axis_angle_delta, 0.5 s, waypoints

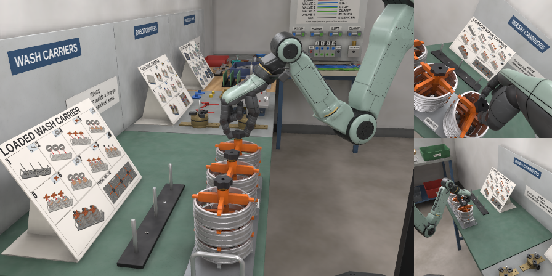R 529 190 190, 0 1 -100, 100 8 0, 13, tips 10 33 147, 25 77 150, 8 53 76, -14 51 68. Base. Camera 450 1183 543, 16 -92 -35, -99 -16 -2

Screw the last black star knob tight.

position: 0.0 -0.3 0.1; rotation: -0.01 0.01 -1.00 26.1; gripper: 0.0; thumb: 2.0 3.6 -1.3; index: 0.2 -3.3 -1.4; middle: 0.0 0.1 -0.1; ring: 0.0 0.1 -0.1
base: 0.0 0.0 0.0
